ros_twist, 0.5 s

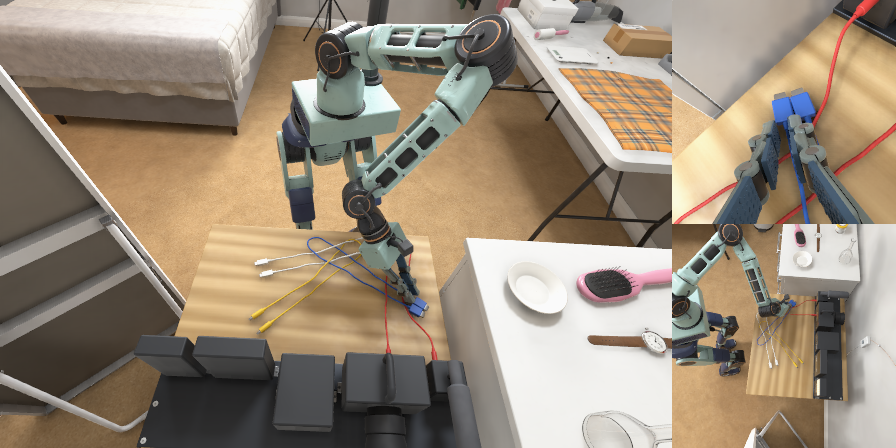R 549 16 26, 51 38 -77, 60 -80 1, 12. Camera 807 -303 735, -57 24 -79, 32 95 6

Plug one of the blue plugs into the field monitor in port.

twist: {linear: {x: 0.000, y: 0.000, z: 0.000}, angular: {x: 0.00, y: 0.00, z: 0.00}}
gripper: {position: 0.000}
